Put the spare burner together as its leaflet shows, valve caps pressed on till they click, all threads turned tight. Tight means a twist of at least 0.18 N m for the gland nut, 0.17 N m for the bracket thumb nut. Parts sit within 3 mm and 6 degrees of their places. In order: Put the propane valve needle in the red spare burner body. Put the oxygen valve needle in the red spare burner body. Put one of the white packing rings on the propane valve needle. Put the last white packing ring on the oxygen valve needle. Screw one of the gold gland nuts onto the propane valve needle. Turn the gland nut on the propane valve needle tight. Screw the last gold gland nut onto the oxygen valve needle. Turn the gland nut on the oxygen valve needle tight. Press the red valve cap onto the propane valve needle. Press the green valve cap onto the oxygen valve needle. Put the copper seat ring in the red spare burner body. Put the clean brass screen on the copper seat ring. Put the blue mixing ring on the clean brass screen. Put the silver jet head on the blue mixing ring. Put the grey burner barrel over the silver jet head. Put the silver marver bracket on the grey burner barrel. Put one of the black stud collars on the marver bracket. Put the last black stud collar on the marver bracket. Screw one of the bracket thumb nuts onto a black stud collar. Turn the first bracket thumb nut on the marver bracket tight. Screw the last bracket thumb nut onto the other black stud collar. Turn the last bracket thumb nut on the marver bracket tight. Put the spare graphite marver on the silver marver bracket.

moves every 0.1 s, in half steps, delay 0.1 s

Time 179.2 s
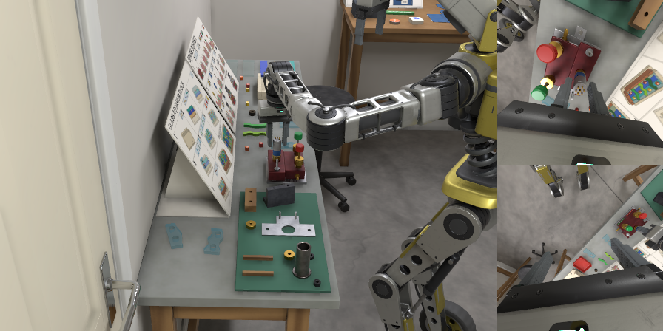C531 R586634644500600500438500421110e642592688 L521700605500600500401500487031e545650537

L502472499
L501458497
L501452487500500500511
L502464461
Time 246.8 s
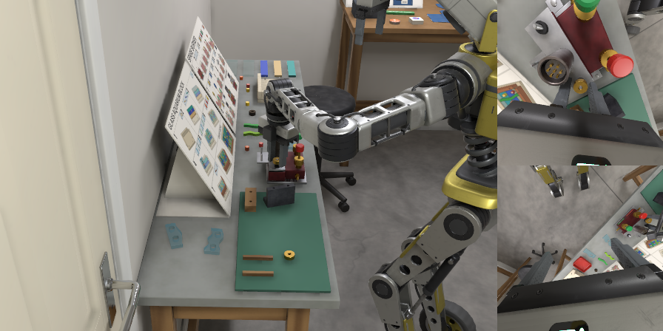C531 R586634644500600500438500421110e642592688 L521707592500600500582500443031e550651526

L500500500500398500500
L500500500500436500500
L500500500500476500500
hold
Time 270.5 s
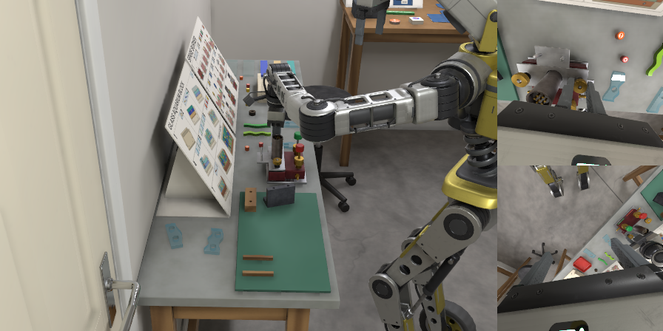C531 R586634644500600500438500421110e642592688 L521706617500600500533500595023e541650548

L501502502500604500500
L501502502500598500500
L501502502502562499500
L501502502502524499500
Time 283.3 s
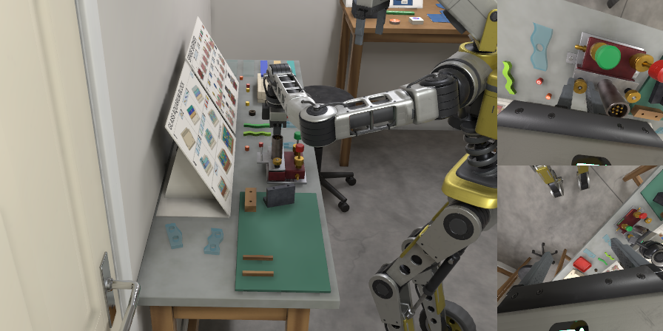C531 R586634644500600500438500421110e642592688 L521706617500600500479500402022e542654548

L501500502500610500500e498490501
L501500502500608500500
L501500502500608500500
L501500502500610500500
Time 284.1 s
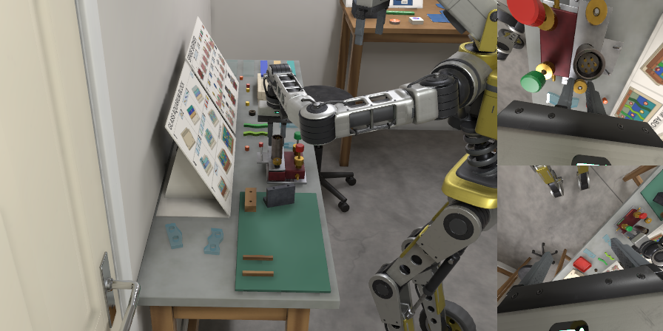C531 R586634644500600500438500421110e642592688 L521707617500600500403500525022e541652548

L501500502500608500500
L503500501500610500500
L503500501500610500500
L503500501500608500500e499492498
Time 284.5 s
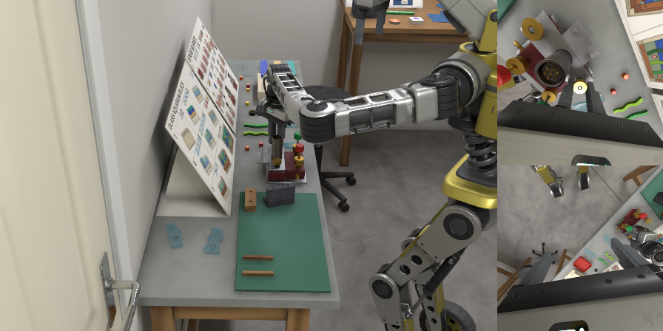C531 R585634644500600500438500421110e642592688 L521707617500600500452500587022e541652548

L503500501500608500500
L503500501499610498500
L503500501499610498500
L503500501500610500500
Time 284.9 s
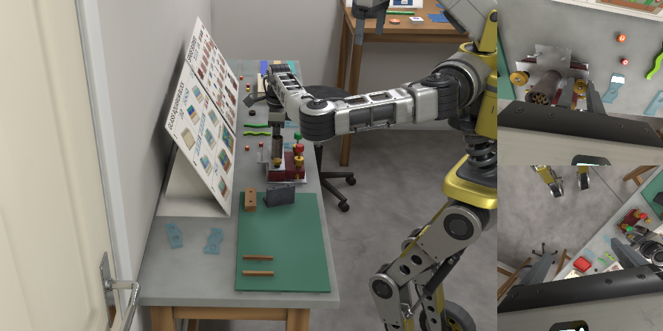C531 R586634644500600500438500421110e642592688 L521707618500600500530500596022e541651548

L503500501500608500500
L503500501500602500500e499490498
L502500499500564500500
L502500499500524500500
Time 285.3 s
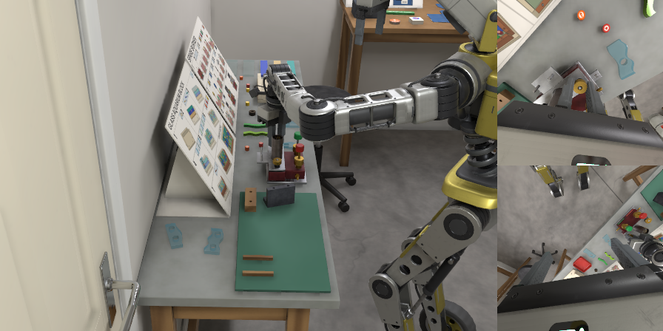C531 R586634644500600500438500421110e642592688 L521707618500600500587500550022e541650548

hold
hold
L502500499500498500510
L502500499500498500509
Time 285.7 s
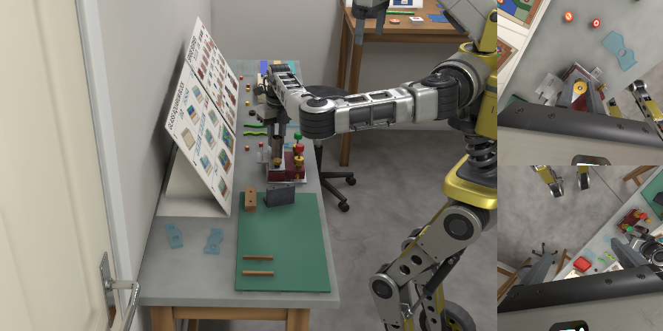C531 R586634644500600500438500421110e642592688 L521707618500600500589500546022e541650548

hold
hold
L500500500500492500500
L500500500500456500500
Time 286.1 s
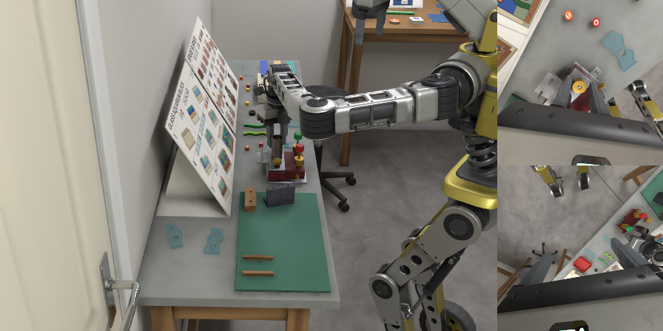C531 R586634644500600500438500421110e642592688 L522707618500600500588500547031e541650548

L500500500500416500500
L500500500499396498500
L500500500499392498500
L500500500500390500500
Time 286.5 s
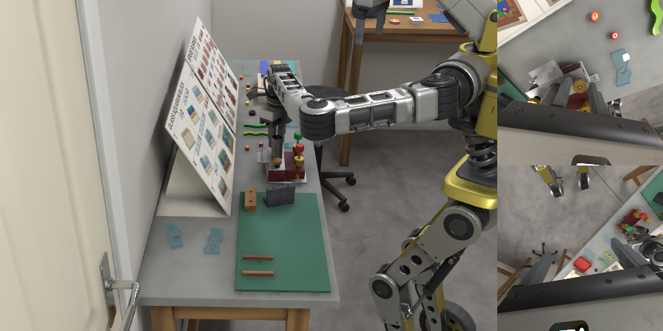C531 R586634644500600500438500421110e642592688 L522707618500600500536500593031e541651548

L500500500500390500500e500498500
L500500500500390500500
L500500500500392500500
L500502500500392500500
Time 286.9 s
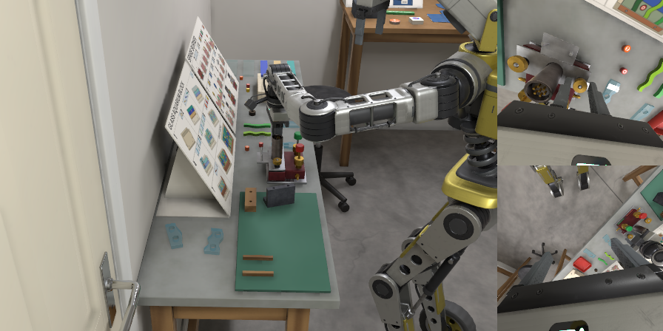C531 R586634644500600500438500421110e642592688 L521707618500600500466500594031e541651548

L500500500500392500500
L500500500500392500500e499498503
L500500500499390498500
L500498500499390498500
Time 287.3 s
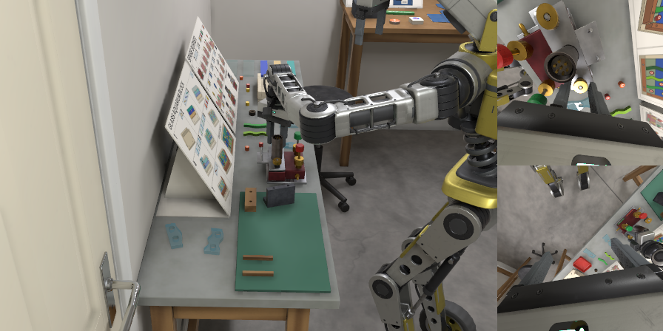C531 R586634644500600500438500421110e642592688 L522707618500600500409500541031e541652548

L500500500500392500500
L500500500498392501500
L500500500500390500500
L500500500500390500500e500500500
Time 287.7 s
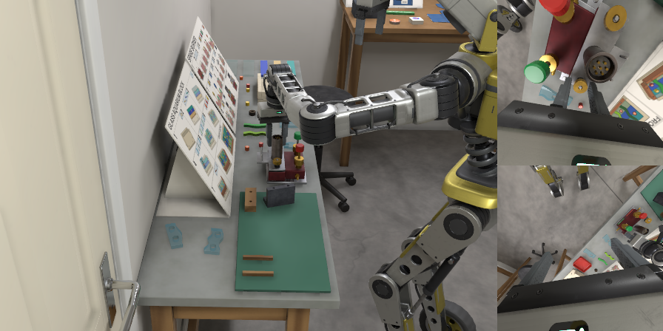C531 R586634644500600500438500421110e642592688 L522707618500600500407500463031e542653548

L500500500500392500500
L500500500500392500500
L501500502500392500500
L500500500500392500500
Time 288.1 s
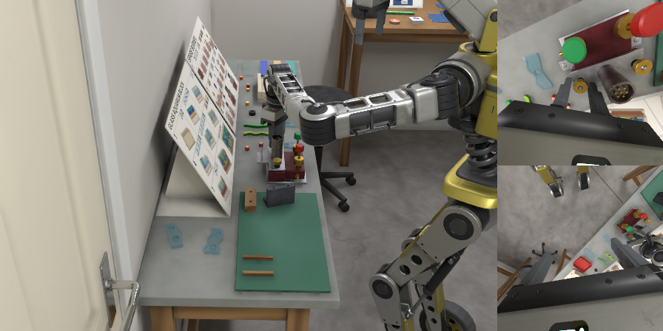C531 R586634644500600500438500421110e642592688 L521707618500600500463500407031e542654548

L500500500500390500500e500500500
L500500500500390500500
L500500500500392500500
L500502500500392500500
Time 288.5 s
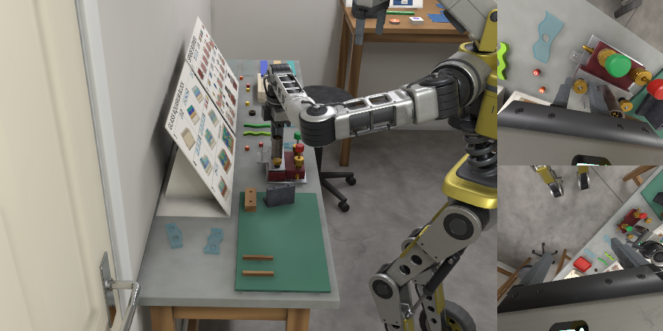C531 R586634644500600500438500421110e642592688 L522707618500600500542500409031e542655549

L500500500500392500500
L500500500500390500500e501502497
L500500500500398500500
L500500500500436500500
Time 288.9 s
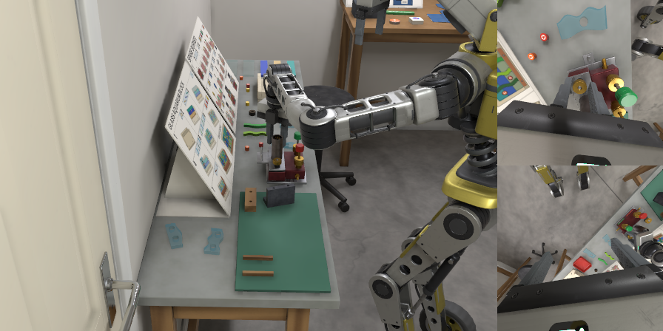C531 R586634644500600500438500421110e642592688 L522707618500600500594500467031e542656549

L500500500500476500500
hold
L500500500500502500468
hold
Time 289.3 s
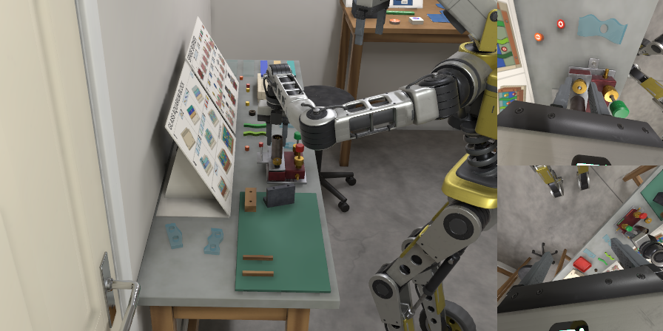C531 R586634644500600500438500421110e642592688 L522707618500600500599500486029e542656549

hold
L502500499500500500500
L502500499500506500500
L502500499500544500500
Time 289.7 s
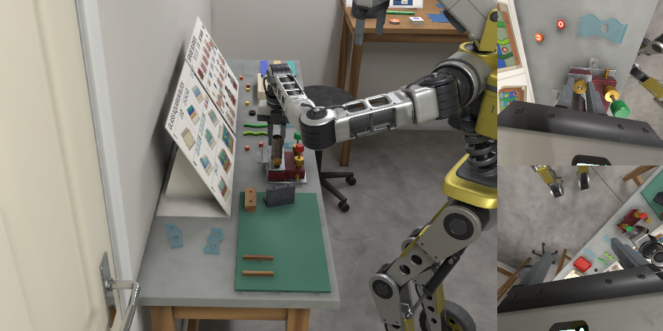C531 R585634644500600500438500421110e642592688 L521707618500600500598500480022e542656549

L502500499500586500500
L502500499500606500500e499488496
L500500500500610500500
L500500500500610500500
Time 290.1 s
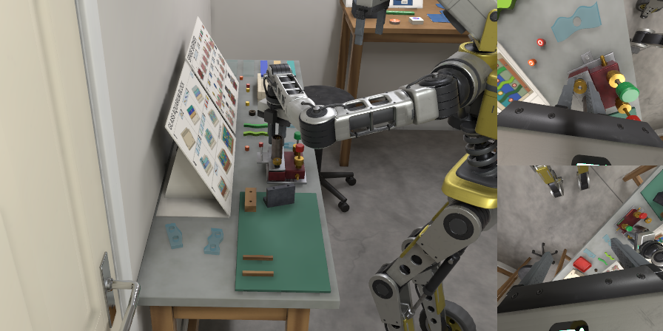C531 R586634644500600500438500421110e642592688 L521707618500600500564500424022e542655548

L500500500500610500500
L500500500500610500500
L500500500500608500500
L500500500500608500500
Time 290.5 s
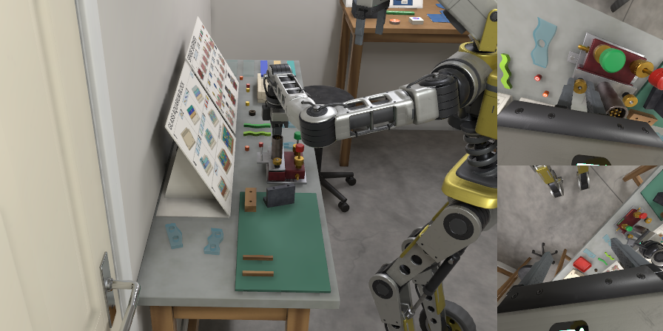C531 R586634644500600500438500421110e642592688 L522707617500600500489500401022e542654548

L500500500500608500500e498490501
L501500502500610500500
L501500502500610500500
L501500502500608500500
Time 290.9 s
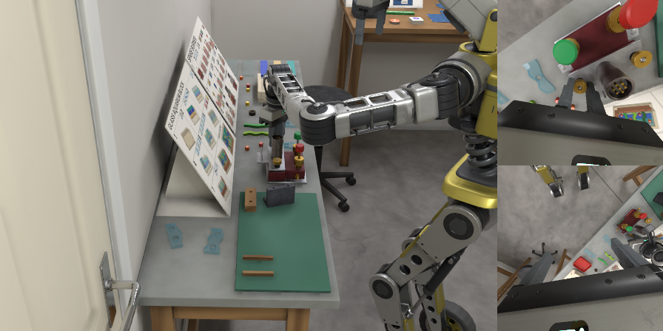C531 R586634644500600500438500421110e642592688 L521707617500600500421500439022e542653548

L501500502500608500500
L501500502500610500500e498492501
L501500502500610500500
L501500502500610500500
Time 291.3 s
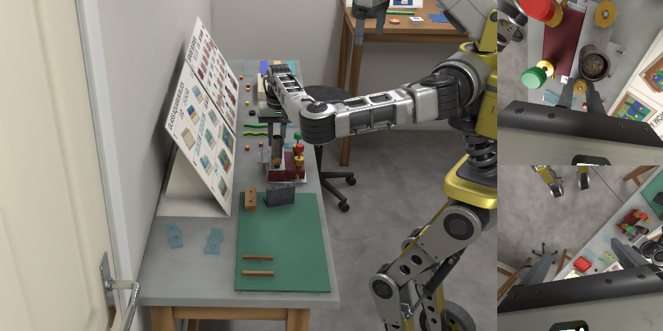C531 R586634644500600500438500421110e642592688 L521707617500600500401500515022e541652548

L501500502500610500500
L501500504500608500500
L503500503500608500500e499492503
L503500501500610500500
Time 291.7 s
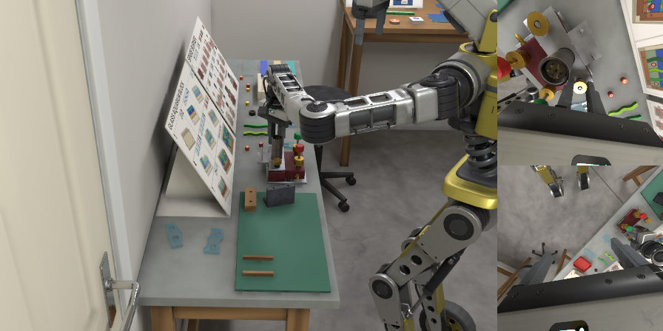C531 R586634644500600500438500421110e642592688 L521707617500600500442500582022e541652548

L503500501500610500500
L503500501500610500500
L503500501500610500500
L503500501500608500500
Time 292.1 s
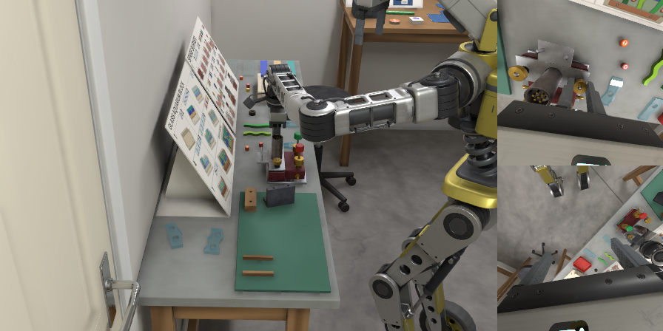C531 R585634644500600500438500421110e642592688 L521707618500600500520500598022e541651548

L503500501500608500500e499492498
L503500501500610500500
L503500501500602500500
L502500499500564500500
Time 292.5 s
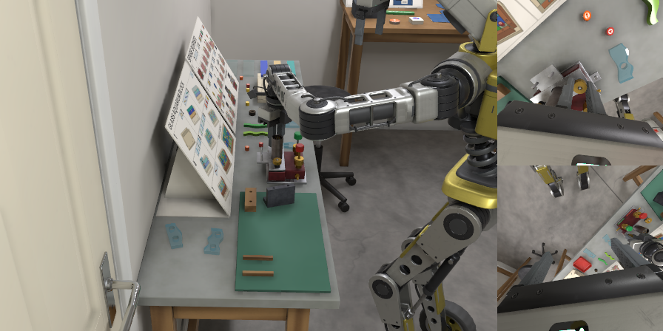C531 R586634644500600500438500421110e642592688 L521707618500600500583500555022e541650548

L502500499500524500500
hold
hold
L502500499499500498510
